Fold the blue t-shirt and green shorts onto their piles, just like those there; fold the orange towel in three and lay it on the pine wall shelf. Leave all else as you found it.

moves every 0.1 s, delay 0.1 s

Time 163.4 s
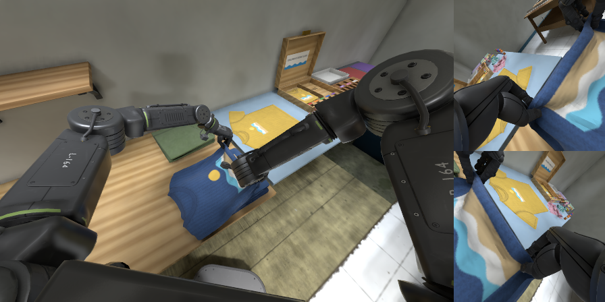C549 R525629327500600501558499581002t510528604i518543606m502542605r489540603l477540592e564532298 L499629369501600500402501479001t518471605i518456606m502459605r489462602l477460592e428561314 E508548

R517522509e521530502 L515521508
R516521508e518529501 L514520507
R514520507500500500500e517528500 L512519507
R513520506e515523499 L512519506
R512519505e510519499 L511518505
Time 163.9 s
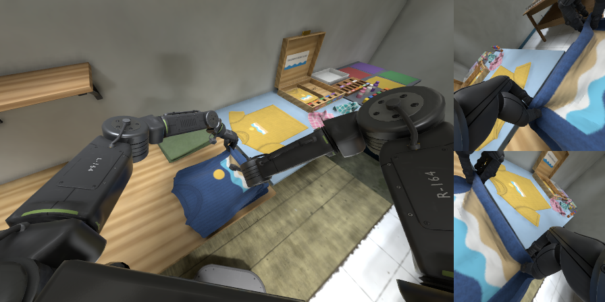C549 R531638331500600500558500581002t510528604i518543606m502542605r489540603l477540592e573545299 L505639373500600499402500479001t518471605i518456606m502459605r489462602l477460592e439569315 E508548

R511518505 L510517505
R510516504 L508515504
R509515503 L507513504
R507510502 L505510502
hold
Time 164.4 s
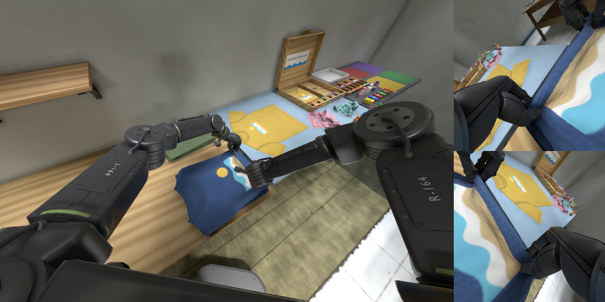C549 R535645333500600500558500581002t510528604i518543606m502542606r489541603l477540592e575550299 L509645375500600499402500479001t518471605i518456606m502460605r489462602l477460592e448575315 E508548

hold
hold
hold
hold
hold
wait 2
